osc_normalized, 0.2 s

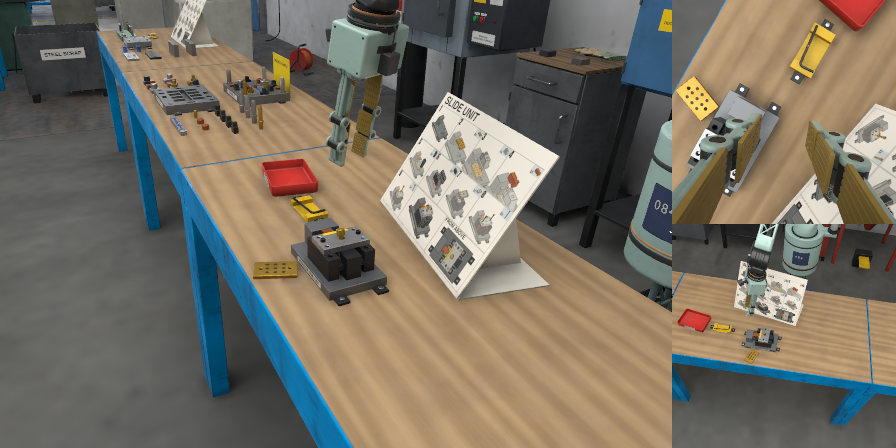R 843 -245 213, 6 -18 -98, -93 -37 1, 56. Camera 1316 643 580, -40 -79 -47, -90 44 1

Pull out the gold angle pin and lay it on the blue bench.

[0.214, 0.283, -0.010, -0.047, -0.010, -0.231, 0.37]
